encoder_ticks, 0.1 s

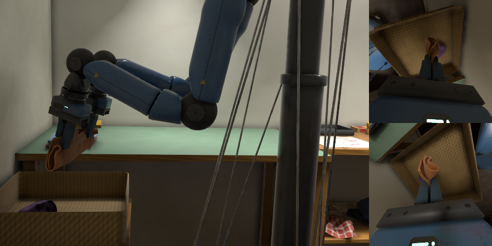R joints -36 20 90 -9 -98 -58, 517 65 880, 26 0 -97, -96 -5 -26, 9. L joints 5 3 113 3 -101 -99, 498 240 880, 27 -3 -96, 96 -8 27, 8. Torso joints 684. Base. Camera -49 1190 1102, 22 -96 -15, -97 -23 3
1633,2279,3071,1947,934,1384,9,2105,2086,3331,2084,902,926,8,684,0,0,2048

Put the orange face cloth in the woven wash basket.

1662,2293,3008,1973,996,1286,5,2077,2083,3294,2046,940,1045,4,684,0,0,2048
